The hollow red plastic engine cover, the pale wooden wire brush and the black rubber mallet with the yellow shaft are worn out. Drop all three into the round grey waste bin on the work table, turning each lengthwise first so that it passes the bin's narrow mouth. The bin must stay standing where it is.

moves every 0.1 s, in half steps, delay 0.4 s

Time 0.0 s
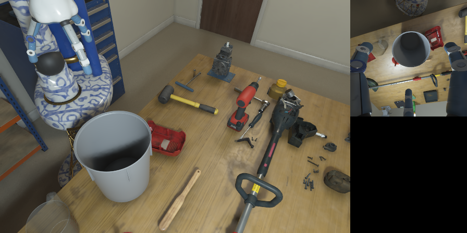C548 R439577367500600500597500523142t500418647i571541647m429541647e392551423

hold
R510512510500498500500t500506500i495497500m505497500
R527528527501492499500t500512500i490494500m510494500
R546546545503486500500t500511500i490494500m510494500
R560562556503482500500t500509499i491495499m509495499
R568572565503480500500t500506500i491495500m509495500
R573576569506480500500t500505500i490495500m510495500
R574578570506480500500t500506500i490494500m510494500
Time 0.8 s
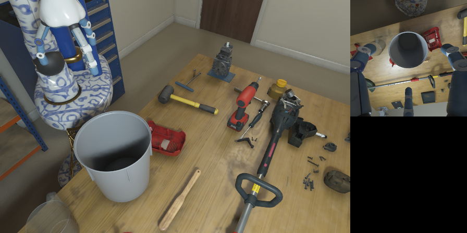C548 R443582370501600500596499527130t500427647i563536647m437536647e391550424

R575578569504478499500t500507500i490494500m510494500
R574578570504478499500t500508500i490494500m510494500
R575578572506478500500t500508500i496498500m504498500
R575578572506480500500t500508500i496498500m504498500
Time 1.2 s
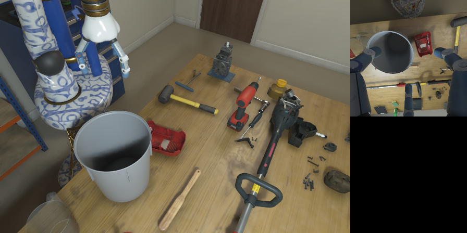C548 R458598385499600503591499541108t500435647i552530647m448530647e392550428

R574580570504480499500t500508500
R574580570504478499500t500499500i495497499m505497499
R575578572504478499500t500512499i480488496m520488496
R577578570506480500500t500504500i500499500m501500500
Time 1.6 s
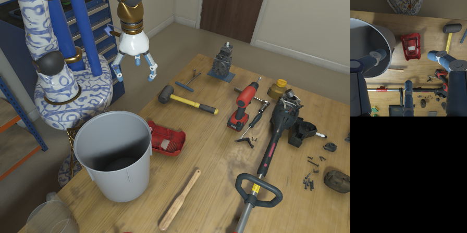C548 R474615400497600506584499555087t500445647i543525647m457525647e399551427

R575580569506480500500t500512499i491495499m509495499
R575580569504478499500t500498500i510506501m490506501
R575578572504478499500i507504501m493504501
R575578572503480500500
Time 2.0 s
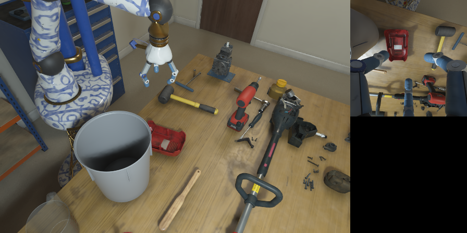C548 R490632415495600509574497567065t500453647i532519645m468519645e412556424

R575580569503480500500
R575582569504480499500
R575584569504480499500
R571584567503480500500
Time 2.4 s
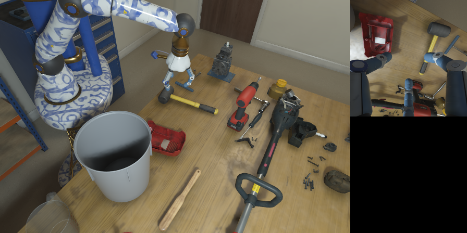C548 R506649431492599511562496578074t500454646i539522647m461523647e429567423

R567586566503480500500
R557584556503484500500
R547578546503488500500
R533568532501492499500
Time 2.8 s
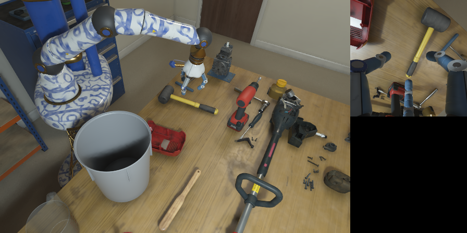C548 R522667446489599512550495587078t500453646i541523647m460524647e448585428

R518558518500494497500
R509538508
R503516503
hold
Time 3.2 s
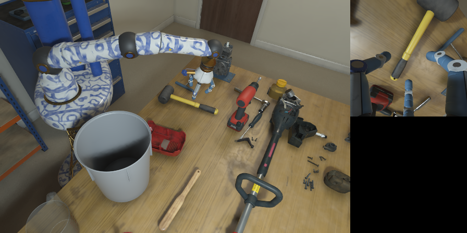C548 R533684457486598513540494592078t500453646i541523647m460524647e461612439

hold
hold
hold
R497520506t500503500i497498500m503498500
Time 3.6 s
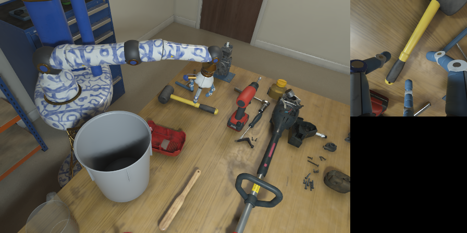C548 R534690459486598512538494592078t500453646i541523647m460524647e462622443

R494542511500502500500t500504500i494497499m505497499
R496552513t500515498i482490496m518489496
R496550510501502499500t500502500i497499500m503498500
R496544507i503502501m497502501
R496536504
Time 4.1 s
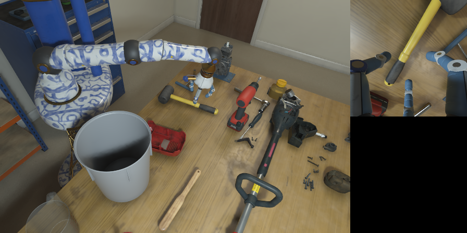C548 R534693460487598512538493592075t500454646i540523647m461523647e462622442

R497526503
R500518500m498501500
R501508487500504500500
R500502475500510503500
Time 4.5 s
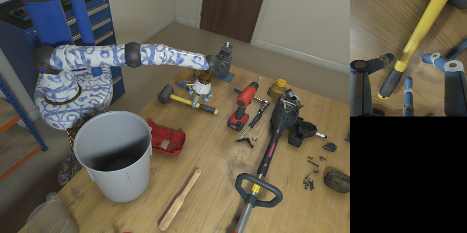C548 R533704462487598513539493592065t500459646i534520647m466520647e463625442

R503498463500516503500
R505498458500520500500
R507498450500522500500
R508498449500524500500m499498500
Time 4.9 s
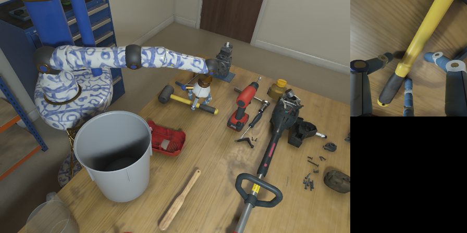C548 R533707460487598513541493591069t500458646i537521647m463522647e463627442

R510500450501524499500
R507500453501520499500
R505500458500518500500m499498500
R504500462500516500500m499497500
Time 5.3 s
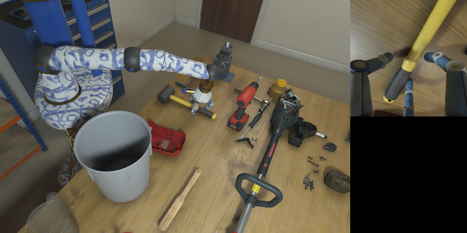C548 R534707451488598515554493584069t500458646i537521647m464523647e463626437

R501500467500512500500
R501498470500512500500m499498500
R501498479500510500500
R501500484500506500500
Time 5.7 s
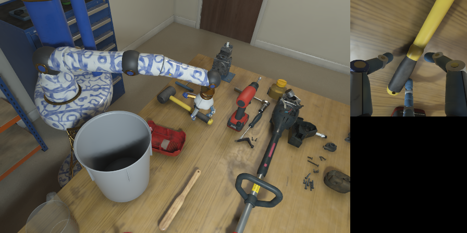C548 R536707441491598518566492575069t500458646i537521647m463522647e462626431

R506500497501504499500
R510500507501502496500
R509500508501500496500
R503500503m500501500
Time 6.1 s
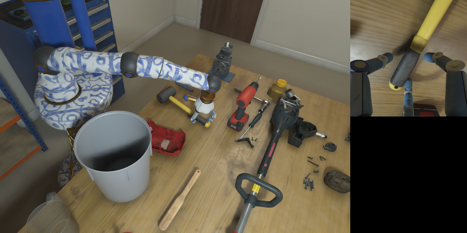C548 R536707436493598519572492569069t500458646i537521647m463521647e462626428

hold
hold
Rt500510500i491495500m510495500
Rt500512504i488493501m512494501
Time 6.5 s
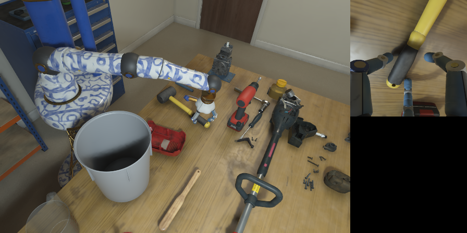C548 R538707437495598520572490568069t500458646i537521647m462520647e462627428

Rt500512503i488493500m512494500
Rt500514502i489493499m511494499
Rt500515500
Rt500516499m512492498
Rt500520497i495497500
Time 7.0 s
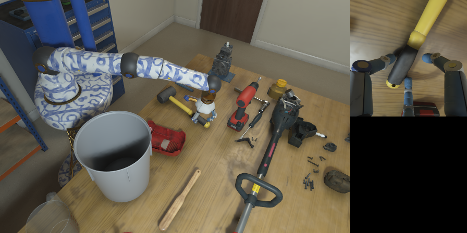C548 R538707437495598520572490568055t500465647i531518647m469518647e462627427

Rt500520496i493495499
Rt500519495i490492498m509488497
Ri488489495
Ri487486493
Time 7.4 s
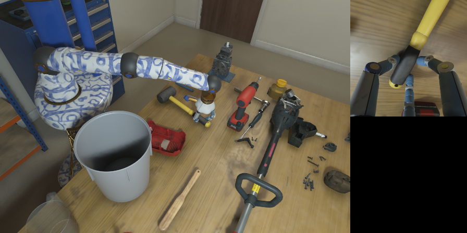C548 R538707436495598519572490568041t500472652i523514647m475518648e462627427

hold
R501500501
R503486500497502497500
R504468499493502493500
R507442493487500487500
R508422491482500485500
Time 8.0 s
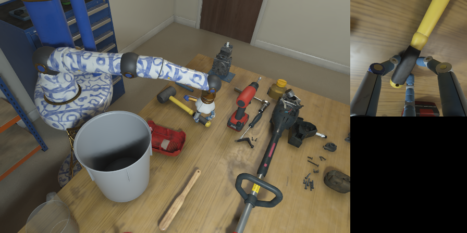C548 R538706436495598519572490569039t500474653i521514648m476519649e462626427

R504406496476500482500
R499396501473500479500
R490392510472500480500
R482398518472502480500
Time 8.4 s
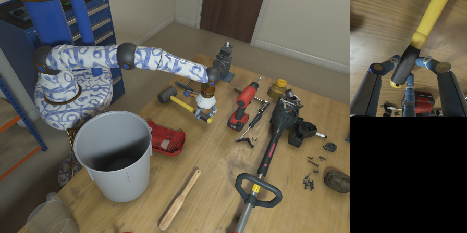C548 R539698435501599512572491569038t500473653i520513648m476518649e460617427

R475404528472502480500
R468410533472502480500
R461420540472502480500
R456430547472502480500
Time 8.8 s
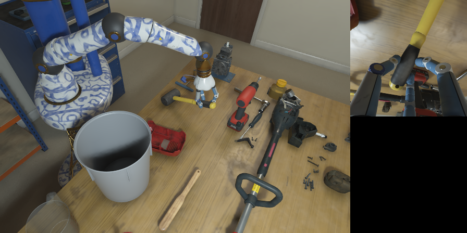C548 R538677436516598492571494571036t500473653i519513647m478518649e453593433

R454442550472502480500
R454448547473504482500
R459434530483504489500
R469414509
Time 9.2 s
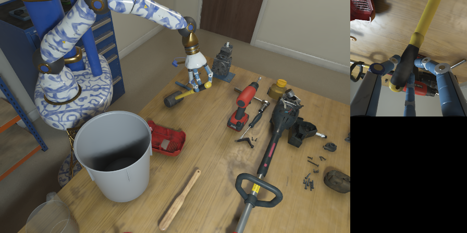C548 R532659443532591472571497571034t500473653i517512647m479517648e439574445

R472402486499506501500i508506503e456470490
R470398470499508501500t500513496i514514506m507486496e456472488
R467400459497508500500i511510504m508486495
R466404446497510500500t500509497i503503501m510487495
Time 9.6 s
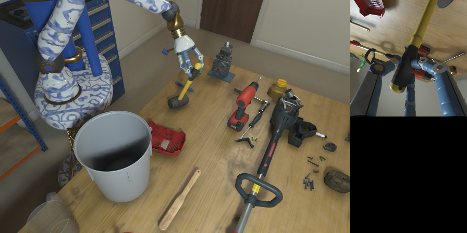C548 R523645450541581459571499570027t500476652i512504643m479519649e426564455

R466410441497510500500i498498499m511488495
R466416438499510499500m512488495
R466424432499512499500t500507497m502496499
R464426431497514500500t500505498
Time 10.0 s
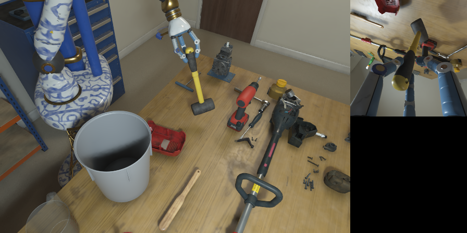C548 R516624443539581456575499566034t500480652i522514647m477518649e416557451

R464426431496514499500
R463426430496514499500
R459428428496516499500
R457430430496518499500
